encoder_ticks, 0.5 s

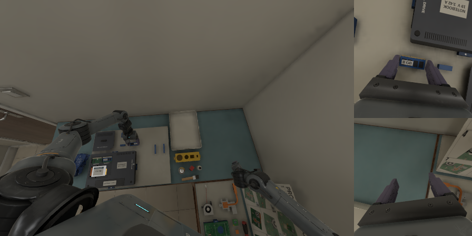R joints 45 57 -97 106 -38 -61 -21, 367 -345 178, 35 -31 -88, -64 -77 1, 80. L joints 21 45 -61 52 -67 -6 111, 221 413 46, -39 -23 -89, -50 87 -1, 70. Torso joints 707. Base. Head 25 68. Camera 212 24 1015, 34 16 -93, 42 -91 0
2555,2699,948,3252,1617,1359,1806,80,2284,2566,1353,2635,1288,1984,3314,70,707,0,0,2048,2333,2821

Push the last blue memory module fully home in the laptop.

2555,2699,948,3252,1617,1359,1806,80,2279,2581,1360,2665,1281,1979,3328,65,707,0,0,2048,2332,2821
